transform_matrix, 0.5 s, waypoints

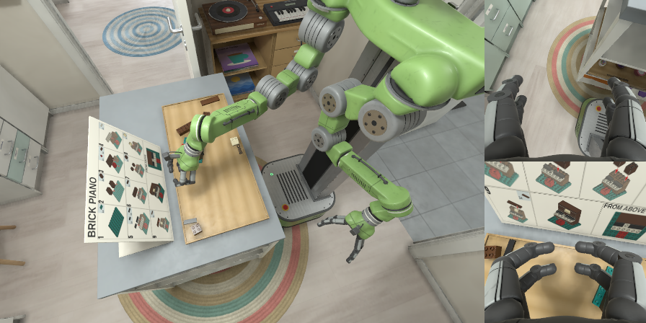R 674 52 98, 56 10 -82, 18 -98 1, 28, tips 18 -22 131, 18 22 130, -18 21 130, -18 -22 130. L 168 421 -10, 52 16 -84, 27 -96 -2, 126, tips 18 74 147, 18 -74 147, -18 -74 147, -18 74 147. Base. Camera 547 442 835, -15 -46 -88, -96 29 1
right matrix: 0.810 0.181 0.558 0.674 0.153 -0.983 0.096 0.052 0.566 0.008 -0.824 0.098; gripper: 0.028; thumb: 0.018 -0.022 0.131; index: 0.018 0.022 0.130; middle: -0.018 0.021 0.130; ring: -0.018 -0.022 0.130
left matrix: 0.806 0.275 0.524 0.168 0.221 -0.961 0.163 0.421 0.548 -0.016 -0.836 -0.010; gripper: 0.126; thumb: 0.018 0.074 0.147; index: 0.018 -0.074 0.147; middle: -0.018 -0.074 0.147; ring: -0.018 0.074 0.147
base: 0.000 0.000 0.000

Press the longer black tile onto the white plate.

right matrix: 0.817 -0.086 0.570 0.694 -0.065 -0.996 -0.058 0.098 0.573 0.010 -0.820 0.104; middle: -0.018 0.022 0.130
left matrix: 0.806 0.274 0.524 0.168 0.222 -0.961 0.162 0.422 0.548 -0.015 -0.836 -0.010
